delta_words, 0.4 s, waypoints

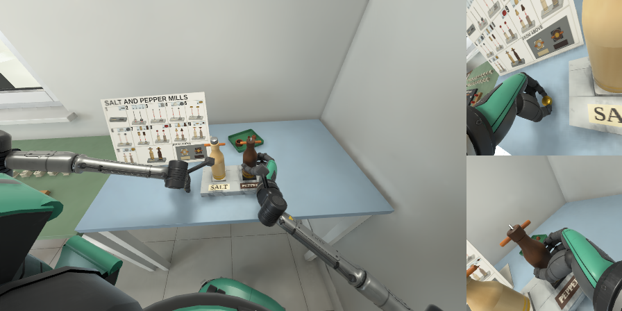R 56 415 394, -56 35 75, 79 -5 61, 46, tips 15 14 124, 22 76 126, 4 76 125, -13 73 122, -28 90 109. L -198 509 349, 1 100 -1, 54 -1 -84, 9, tips 15 -31 124, 16 -65 125, 7 -44 66, -10 -41 58, -21 -40 52. Base. Head 21 40. Camera 529, -2 70 71, 100 3 0

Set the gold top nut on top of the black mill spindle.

R down 1 tipaway 0 close 15t498518497i500488498m500495499r500499500l500500500 L right 34 up 72 near 16 ccw 4 close 9t501486496i501513496m500499497r500499498l500498499 E500500
